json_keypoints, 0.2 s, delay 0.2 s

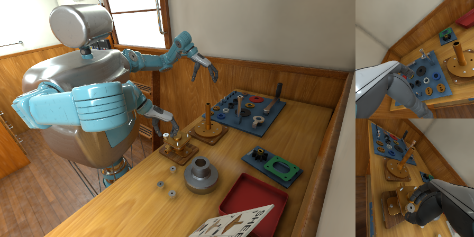R 356 -8 948, -1 0 -100, 97 26 -1, 32, tips 15 23 124, 24 70 125, 6 71 125. L 441 357 1041, 0 0 -100, -100 0 0, 96, tips 15 12 123, 21 -106 124, 4 -106 125. Base. Camera 630 -548 1397, -31 78 -54, 95 31 -9
{"right": {"points": [357.0, -8.1, 1068.0, 330.4, -14.8, 948.3, 380.9, -1.2, 947.7], "thumb": [14.7, 23.2, 124.1], "index": [24.5, 69.9, 125.1], "middle": [6.0, 71.2, 124.7]}, "left": {"points": [441.1, 356.4, 1161.2, 383.2, 356.6, 1041.2, 499.2, 356.5, 1041.3], "thumb": [15.2, 12.0, 123.1], "index": [21.2, -105.7, 124.2], "middle": [4.1, -106.2, 125.3]}, "base": [0.0, 0.0, 0.000]}

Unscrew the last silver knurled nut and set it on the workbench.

{"right": {"points": [356.2, -8.7, 1067.9, 335.0, 7.5, 948.1, 375.8, -24.3, 947.8], "thumb": [14.7, 23.7, 124.1], "index": [23.5, 69.6, 125.1], "middle": [6.8, 70.1, 124.7]}, "left": {"points": [440.6, 356.3, 1161.3, 382.8, 356.4, 1041.2, 498.8, 356.3, 1041.4]}, "base": [0.1, 0.1, 0.000]}
